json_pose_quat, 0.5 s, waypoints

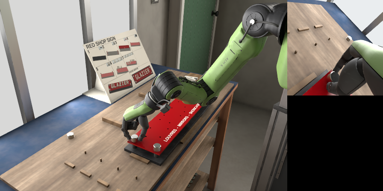R 440 -332 68, 0 0 -100, 70 -72 0, 12, tips 16 29 124, 15 67 125, 7 45 69, -10 42 62. Base. Camera 834 242 579, -53 -71 -45, -80 59 1
{"arm": {"position": [0.440, -0.332, 0.068], "rotation": [0.001, -0.927, -0.375, 0.000], "gripper": 0.012, "thumb": [0.016, 0.029, 0.124], "index": [0.015, 0.067, 0.125], "middle": [0.007, 0.045, 0.069], "ring": [-0.010, 0.042, 0.062]}, "base": [0.000, 0.000, 0.000]}

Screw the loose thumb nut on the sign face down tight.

{"arm": {"rotation": [0.001, -0.927, -0.375, 0.001], "gripper": 0.003, "thumb": [-0.001, 0.036, 0.124], "index": [0.030, 0.060, 0.125]}}
